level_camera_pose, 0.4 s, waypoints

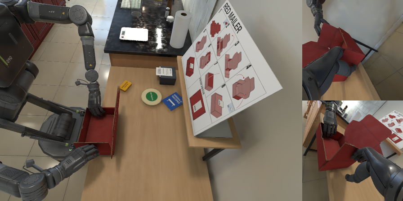R -234 736 181, 29 92 25, 53 -37 76, 60, tips 15 9 124, 21 84 125, 4 84 125, -12 85 122, -28 87 110. L -253 826 467, 31 94 -14, 14 10 98, 4, tips 16 -42 122, 21 -62 125, 4 -60 125, -12 -60 121, -28 -60 109. Base. Camera 1647, 6 82 56, 100 -7 0
R441684295529592525553463576060t500500500i500500500m500500500r500500500l500500500 L437706367531594486514510598004t500500500i500500500m500500500r500500500l500500500 B500500500

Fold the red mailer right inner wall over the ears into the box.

R443688301554581523533455583054t501506500i500497500m500498500r500498500l501498500 L437706367531594485514511598000t501478489i500513495m500507497r500503500l501501500
